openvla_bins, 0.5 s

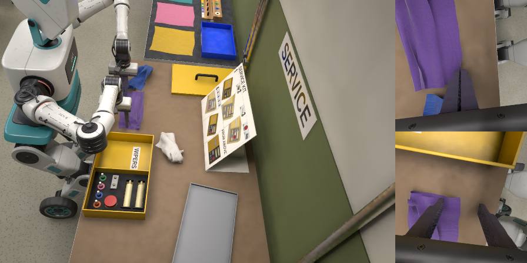R -362 -35 1423, -13 58 81, -99 -6 -11, 69. L -363 -197 1555, -13 67 73, -99 -7 -11, 2. Base. Camera 1131, 13 -63 -77

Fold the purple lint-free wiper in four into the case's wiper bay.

132 125 123 130 128 129 130 128 128 128 128 128 128 0 128 128 128
